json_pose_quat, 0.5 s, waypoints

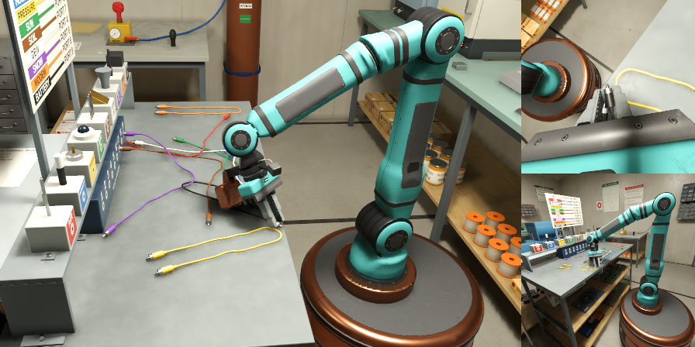R 435 191 818, -40 34 -85, 65 76 0, 22. Base. Camera 594 1147 1521, -10 -86 -51, -99 10 4
{"arm": {"position": [0.435, 0.191, 0.818], "rotation": [0.257, -0.330, -0.903, -0.096], "gripper": 0.022}, "base": [0.000, 0.000, 0.000]}

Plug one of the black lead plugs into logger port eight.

{"arm": {"position": [0.437, 0.189, 0.815], "gripper": 0.018}}
